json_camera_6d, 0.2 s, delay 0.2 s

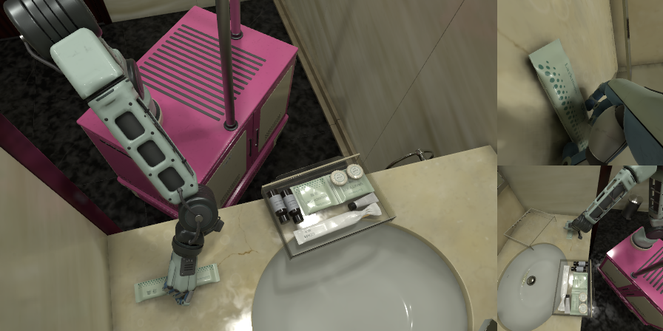R -168 273 781, -54 51 67, 25 86 -45, 31, tips 12 9 91, 13 69 91, 5 36 62, -8 34 55, -18 33 50. Camera 817, 0 -48 -88
{"arm": {"position": [-0.168, 0.273, 0.781], "rotation": [0.806, 0.077, 0.586, 0.248, 0.856, -0.453], "gripper": 0.031, "thumb": [0.012, 0.009, 0.091], "index": [0.013, 0.069, 0.091], "middle": [0.005, 0.036, 0.062], "ring": [-0.008, 0.034, 0.055], "little": [-0.018, 0.033, 0.050]}}

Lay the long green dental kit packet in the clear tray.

{"arm": {"position": [-0.168, 0.273, 0.783], "rotation": [0.807, 0.076, 0.586, 0.249, 0.856, -0.453], "gripper": 0.020, "thumb": [0.014, 0.018, 0.090], "index": [0.014, 0.060, 0.091], "middle": [0.005, 0.037, 0.062], "ring": [-0.008, 0.034, 0.055], "little": [-0.017, 0.033, 0.050]}}
